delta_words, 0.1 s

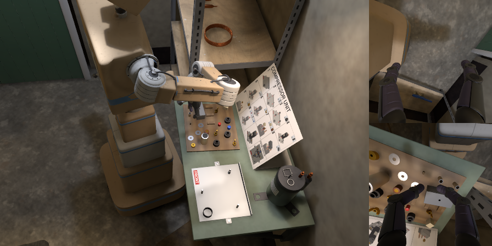R 92 1310 914, 0 100 -1, -38 1 92, 26, tips 0 -21 146, 0 21 147. L -425 1562 1298, -16 99 4, -65 -14 75, 126, tips 0 75 146, 0 -74 147. Base. Camera 2181, 3 84 55, 100 -4 0

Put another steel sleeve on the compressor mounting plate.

R left 11 down 9 away 19 tipaway 0 open 1t500500500i500500500 L right 0 B500500500
